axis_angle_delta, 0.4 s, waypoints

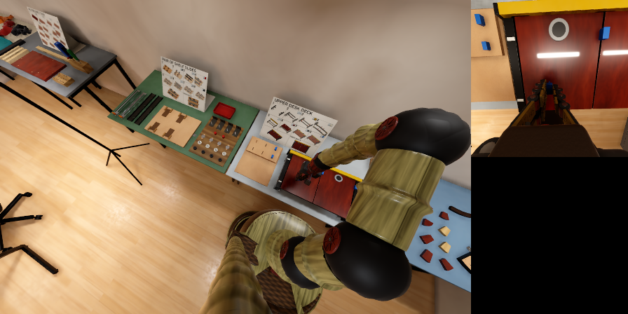R 440 -10 140, 1 1 -100, 0 -100 -1, 13. Base. Camera 31 218 1053, 36 18 -92, 44 -90 0

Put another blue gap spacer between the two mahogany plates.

position: -4.5 -10.8 -0.1; rotation: -0.94 0.34 -0.03 0.9; gripper: 0.0
base: 0.0 0.0 0.0
